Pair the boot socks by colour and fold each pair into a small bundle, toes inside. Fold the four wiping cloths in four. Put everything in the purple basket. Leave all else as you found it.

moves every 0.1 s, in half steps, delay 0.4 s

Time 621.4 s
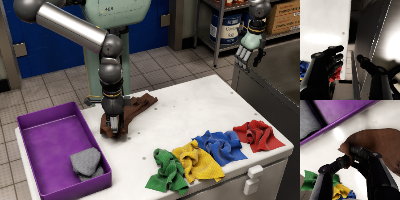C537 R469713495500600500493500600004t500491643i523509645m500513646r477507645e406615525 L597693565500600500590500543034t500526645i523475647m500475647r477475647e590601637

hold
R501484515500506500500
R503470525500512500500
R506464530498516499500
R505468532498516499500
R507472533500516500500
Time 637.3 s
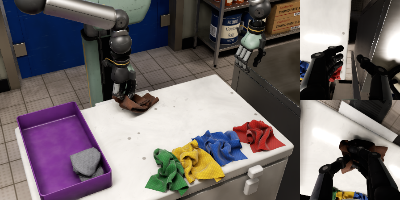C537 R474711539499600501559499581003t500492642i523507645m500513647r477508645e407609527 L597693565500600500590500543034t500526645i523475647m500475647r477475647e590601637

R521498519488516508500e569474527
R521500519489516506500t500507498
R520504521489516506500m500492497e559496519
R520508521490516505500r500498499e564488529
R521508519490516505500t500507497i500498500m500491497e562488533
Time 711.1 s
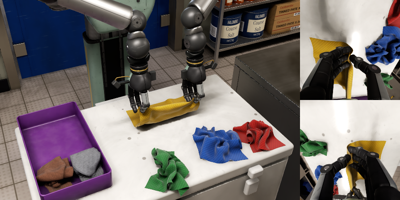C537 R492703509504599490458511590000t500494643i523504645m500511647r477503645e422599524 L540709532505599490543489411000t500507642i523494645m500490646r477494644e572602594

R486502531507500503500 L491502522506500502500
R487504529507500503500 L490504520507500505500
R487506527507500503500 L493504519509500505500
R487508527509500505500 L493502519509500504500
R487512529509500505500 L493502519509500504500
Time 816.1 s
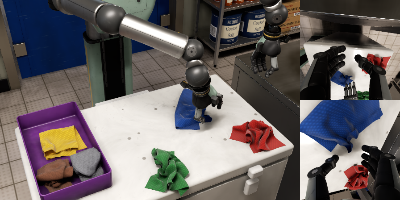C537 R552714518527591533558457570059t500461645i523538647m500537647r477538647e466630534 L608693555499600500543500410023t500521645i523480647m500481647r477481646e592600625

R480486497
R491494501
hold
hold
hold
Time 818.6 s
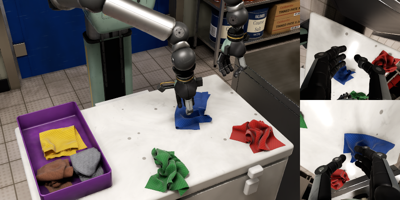C537 R532706514512598515479488597021t500481645i523520646m500519646r477520646e454607531 L577699561504600499571496429021t500520645i523482646m500482646r477482647e594602628

R487500506493468497500e497500497 L455508511498488499500
R487502506494466498500e496500499 L451508511498488499500
R488502504494466498500e498502499 L449510510498488499500
R488502504494466500500e497506497 L446510511499488497500
R487504506494466500500t500499500 L444510511499490497500
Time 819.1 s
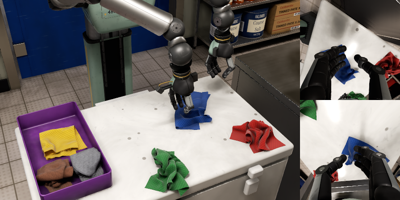C537 R529706515511599508454498589018t500482644i523518647m500518647r477518647e453603533 L567701563505600499578495437021t500520645i523482646m500482646r477482647e593601625

R487506506494466498500 L446512511498490499500
R487506506494466498500e497502497 L446512511498488499500
R489506506494468498500e496508494 L449512510498488499500
R489508506494468498500e499504497 L451512511498488499500
R489510506494466500500e502502501 L453514512498488499500
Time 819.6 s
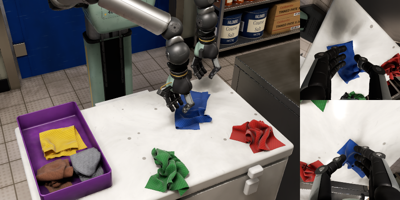C537 R527707516510599505428503570019t500481645i523519647m500518647r477518647e452602532 L553704566507600498584493447021t500520645i523482646m500482646r477482647e590601619

R490508505494466500500e501506496 L456514509498488499500
R492512505494466498500e498512493 L460516508498488499500
R492512503494466498500e498510495 L467514507498490499500
R494512504494466498500e500512496 L472516506499490497500
R494512504494468500500e498514493 L479516505499488497500
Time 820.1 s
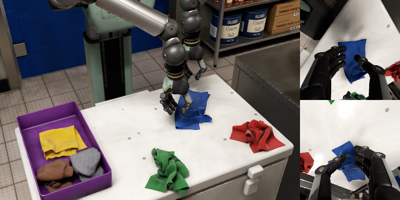C537 R524709517510600503410507543020t500480645i523519647m500518647r477518647e450602532 L540708569508600497590491457021t500520645i523482646m500482646r477482647e585602610

R495514502494474500500e502514494 L488516504498490499500
R497514501496480499500 L495518502500494500500
R499516502498488499500 L497522503500496500500
R497520503 L497522501
R497524501 L497524501
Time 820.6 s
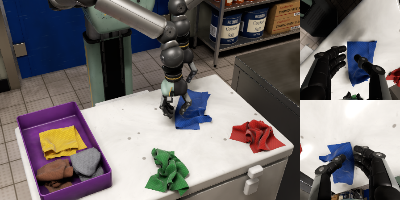C537 R523714518510600500401510510020t500480645i523519647m500518647r477518647e449605530 L532713570510599497594489468021t500520645i523482646m500482646r477482647e580605601

R499526502e504530491 L499526502
R499528502e501538487 L499526502
R497528501 L497526501
R497518501 L497516501
hold
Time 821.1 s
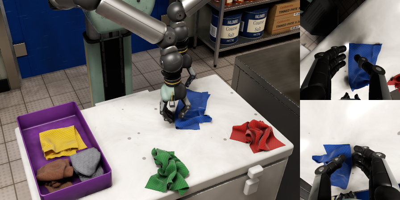C537 R523719518510599499401510502020t500480645i523519647m500518647r477518647e451609529 L531720570510599498595490470021t500520645i523482646m500482646r477482647e580610598

hold
hold
hold
hold
R500498500
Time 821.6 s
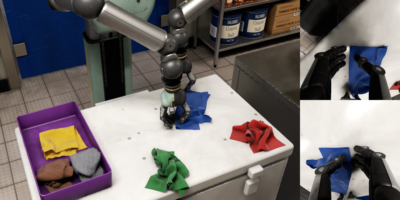C537 R523724518510599499401510502020t500480645i523519647m500518647r477518647e451613527 L532724570510599497595490470021t500520645i523482646m500482646r477482647e580612596

R500498500 L499500502
R500498500
hold
hold
hold
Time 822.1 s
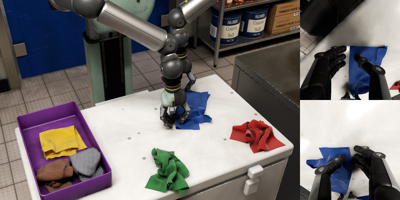C537 R523724517510599499401510502020t500480645i523519647m500518647r477518647e451613528 L532724570510599497595490470021t500520645i523482646m500482646r477482647e580612597

hold
R499502502
L497500501
R497502501 L498502499
R497502501 L500502500
R497502501 L499502502
R499502502
R499502502 L497500501
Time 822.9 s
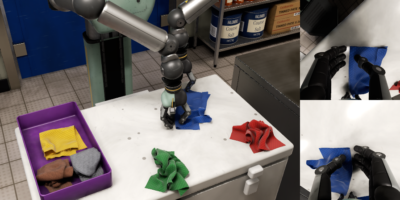C537 R523725517510599499401510502020t500480645i523519647m500518647r477518647e451614528 L532725570510599497595490470021t500520645i523482646m500482646r477482647e580613596

R499502502t500501500i500499500m500498500r500499500 L500500500r500501500
R500502500t500504499i500497499m500497499r500497499 L500502500t500497499i500502500m500501500r500503499
R502500501t500501500i500498500m500498500r500498500 L502500501t500499500i500501500r500502500
Rt500501500i500499500r500499500 L502500501t500496500i500503500m500504500r500503500
R501498503t500502499i500498499m500498499r500498499 L502498501i500505500m500504500r500504500
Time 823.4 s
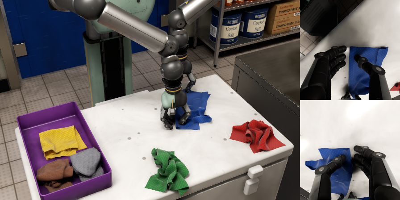C537 R523726517510599500401510502020t500480645i523519647m500518647r477518647e452614528 L532725570510599497595490470021t500520645i523482646m500482646r477482647e580613596

R502498501t500507498i500496499m500496499r500496499 L502498501t500496500m500504500
R504500501t500508498i500496499m500495499r500495499 L503498499t500496500i500505500m500505500r500505500
Rt500508497i500496499m500495499r500496499 Lt500496500r500503500
R502500501t500498502i500499501m500499501r500500501 L500500500t500496500i500505500m500505500r500505500
Rt500500502i500497501m500497501r500497501 L502500501t500496500i500505500m500505500r500505500
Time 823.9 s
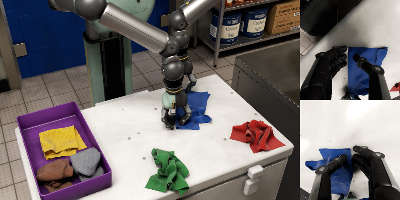C537 R524726517510599499401510502016t500482645i523516647m500516647r477516647e452615528 L533726570510599497595490470015t500517645i523485647m500484646r477486647e580614597

R501500503m500497501 L502500501t500496500i500505500m500505500r500505500
R499502502t500503501i500496500m500495500r500496500 L500500500t500496500i500505500m500505500r500505500
Rt500504500i500495500m500495500r500495500 Lt500496500i500505500m500505500r500506500
Rt500504500m500495500r500495500 L497502501t500496501i500505500m500505500r500506500
Rt500505500i500495500m500495500r500495500 Lt500496500i500504500m500506500
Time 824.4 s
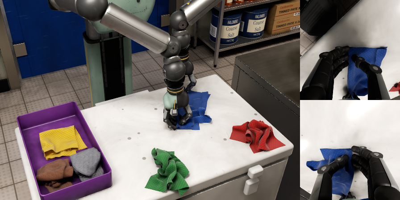C537 R525726517510599499401510502006t500487644i523512646m500511646r477512646e453615528 L534726570510599497595490470004t500512645i523492647m500490647r477492647e581614597

Rt500505500i500495500m500494500r500495500 Lt500495500m500506499
Rt500501499i500495500m500496499r500495500 L500500500t500493499
Rt500501499i500495500m500498499r500495500 Lt500493497i500502499m500505498r500503499
Rt500507497i500498499m500494498r500498499 Lt500490495i500505498m500508497r500504498
Rt500512496i500497498m500492497r500497498 Lt500487493i500506497m500510495r500506497
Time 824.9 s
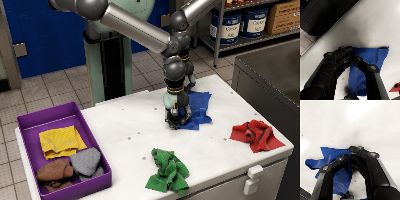C537 R525726517510599499401510502000t500489645i523506647m500507647r477506647e453615528 L534726570510599497595490470000t500509646i523498647m500495648r477499647e581614597

Rt500514494i500497497m500491496r500496497
Rr500497498
R499502502 L499500502m500511496
R497496501 L499492502
R497488501 L497486501
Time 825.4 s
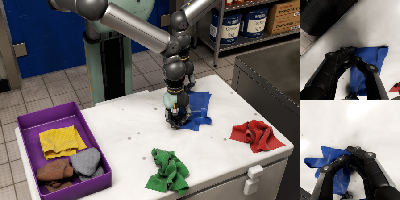C537 R525726517510599499401510502000t500490646i523501646m500507648r477501646e453615528 L534726570510599497595490470000t500506645i523503645m500494648r477503646e581614597

R497482501 L497482501
R497480501 L497480503
R497480501 L497480503
R497484501 L499484502
R497490501 L500490500
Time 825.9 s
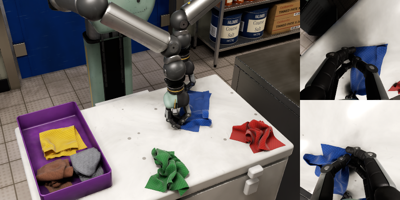C537 R526725517510599500401510502000t500492645i523499644m500509648r477498644e453614528 L534725569510599497595490470000t500505645i523505644m500492649r477505644e581613598

Lt500501501i500492503m500504498r500492503
Li500491503r500490503
Lt500501500r500491502
hold
hold
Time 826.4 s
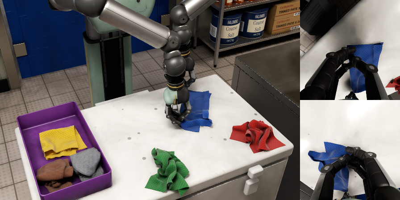C537 R525721517510599499401510502000t500492645i523499644m500509648r477498644e452612529 L534721570510599497595490470000t500505645i523505644m500492649r477506644e582611599

Lt500498499m500504498
Lt500497499r500501500
hold
Li500500499
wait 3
Lt500497499
hold
hold
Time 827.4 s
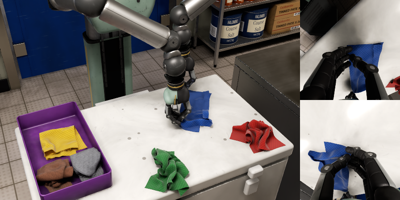C537 R525721517510599499401510502000t500492645i523499644m500509648r477498644e452612529 L534721570510599497595490470000t500506645i523497646m500492648r477497646e581611599

hold
hold
hold
Lt500498499m500504498
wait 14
Lm500503498
hold
Li500501500
hold
hold
Lt500498499m500504499
hold
hold
hold
hold
hold
hold
hold
hold
hold
hold
hold
L503498503499498502500t500501499i500498501m500502499r500498500
L509498504500496504500t500507500i500491501m500496499r500492500
L511498504502496507500t500514500i500485501m500489499r500486500
L511500504502496507500t500514500i500485500m500488499r500485500
L509500504500496504500
L507498503500494504500
L506498502502494505500
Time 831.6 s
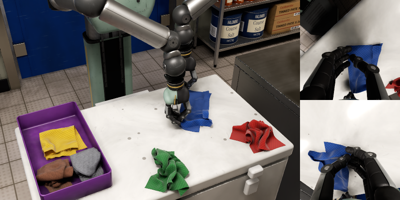C537 R525721517510599499401510502000t500492645i523499644m500509648r477498644e452612529 L536721570507600498596493472005t500511645i523491647m500489647r477491646e584611603

L504500501502496505500t500501500m500501500
L504500501500496504500m500501500
L502500501500496504500
L499504502
L497508501
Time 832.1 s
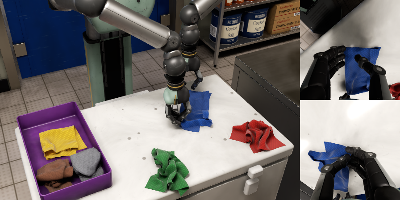C537 R525721517510599499401510502000t500492645i523499644m500509648r477498644e452612529 L538721571502600500597497476024t500521645i523481647m500480647r477480646e588612607

R497498501 L496512500
L497512501
L497508501
hold
hold
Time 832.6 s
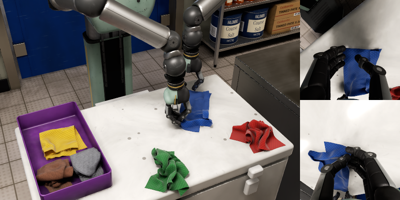C537 R525721517510599499401510502000t500492645i523499644m500509648r477498644e452612529 L539723570500600500598500478023t500522645i523480647m500481647r477480646e589614608

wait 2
L497500501
L497502501
L499504502
hold
L497502501
L497502501
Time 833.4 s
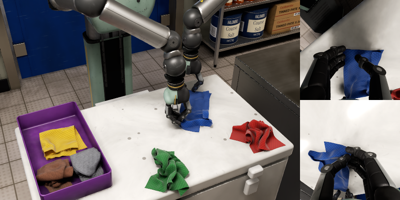C537 R526721517510599499401510502000t500492645i523499644m500509648r477498644e452612529 L538724570500600500598500478023t500522645i523480647m500481647r477480646e589615608

L497502501
L497502501
L495504502t500496499i500502500m500502500r500502500
L493504502t500492498i500504499m500504499r500504499
L493502502t500489496i500506498m500506498r500505498
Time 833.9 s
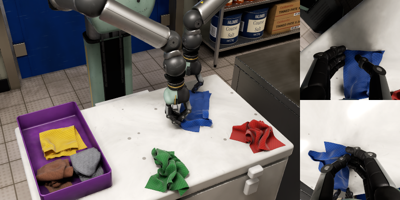C537 R526721517510599499401510502000t500492645i523499644m500509648r477498644e452612529 L539726571500600500598500478023t500522645i523480647m500481647r477480646e589616607

L495502502r500505499
L495502502t500493498i500504499m500504499r500504499
L494500504
L492500503i500502500m500502500r500502500
Lt500497500i500502500m500502500r500502500
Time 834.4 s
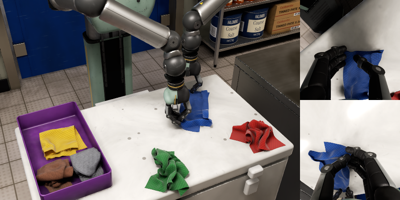C537 R525721517510599499401510502000t500492645i523499644m500509648r477498644e452612529 L538727571500600500598500478014t500516643i523484646m500484646r477483646e589617607

L495500502i500502500m500502500r500502500
L495502502i500502500m500502500r500502500
L493502502t500497499i500502500r500502500
Li500502500m500502500r500502500
Li500502500m500503500
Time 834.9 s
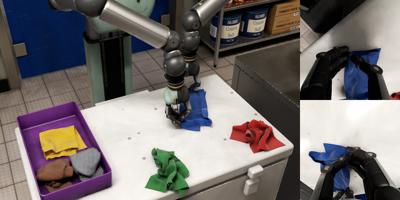C537 R526721517510599499401510502000t500492645i523499644m500509648r477498644e452612529 L537727571500600500598500478003t500510641i523488645m500489644r477487645e589617606

hold
Lt500496499r500501500
Li500501500r500502500
hold
Lm500503500
Li500501500
Lt500495499
hold
L497496501i500501500m500504500r500501500
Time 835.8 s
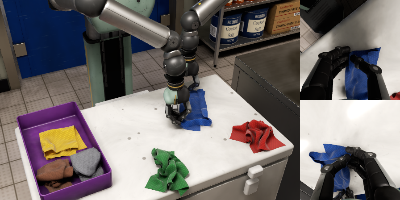C537 R525721517510599499401510502000t500492645i523499644m500509648r477498644e452612529 L536727571500600500598500478001t500509642i523492645m500490645r477491645e588617605

L497492501m500504499r500502500
L499488502t500495498i500502500m500505499
L499484502t500495498m500506498r500502499
L497482501r500502499
L497480501t500495498
L497484501i500501500
hold
Lm500507498
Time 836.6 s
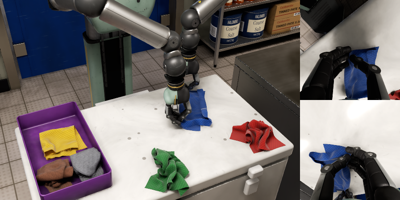C537 R526721517510599499401510502000t500492645i523499644m500509648r477498644e452612529 L536725571500600500598500478001t500508643i523494645m500489646r477493645e589616606

Lt500494498
Lr500501500
R502488501500504500500 L500488500
R511472500500510504500 L507472498i500501500r500502500
R518460498501514509500 L512458496500498500500
R516460498501516509500 L512456496
